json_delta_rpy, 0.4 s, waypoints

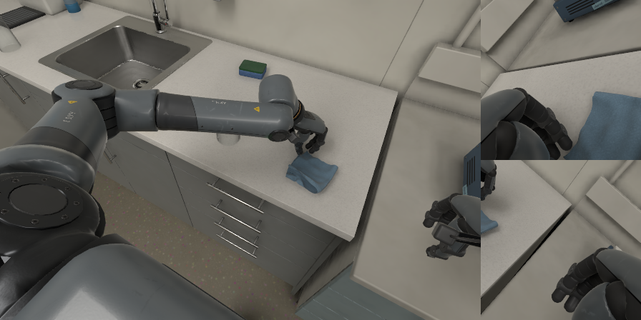R 421 -171 139, 0 0 -100, 100 4 0, 36, tips 17 20 123, 26 73 125, 6 73 124, -13 41 67. L 596 107 32, 1 0 -100, -76 65 -1, 15, tips 16 -31 124, 25 -63 125, 6 -62 125, -13 -40 67. Camera 115 38 556, 53 31 -79, 50 -87 0

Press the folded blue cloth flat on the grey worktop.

{"right": {"position": {"x": 0.3, "y": 0.6, "z": 0.0}, "grip": 0.39, "thumb": {"thumb_x": 0.3, "thumb_y": -0.5, "thumb_z": 0.2}, "index": {"index_x": 0.1, "index_y": -0.2, "index_z": -0.5}, "middle": {"middle_x": 0.0, "middle_y": -0.4, "middle_z": 0.0}, "ring": {"ring_x": -0.1, "ring_y": 0.0, "ring_z": 0.1}}, "left": {"position": {"x": -0.7, "y": 0.8, "z": -8.3}, "rotation": {"roll": 0.1, "pitch": 0.1, "yaw": -0.1}, "thumb": {"thumb_x": 0.6, "thumb_y": -0.4, "thumb_z": -0.8}, "index": {"index_x": 0.3, "index_y": 0.6, "index_z": -0.2}, "middle": {"middle_x": 0.0, "middle_y": -0.6, "middle_z": -0.6}, "ring": {"ring_x": -0.2, "ring_y": 0.1, "ring_z": -0.5}}}
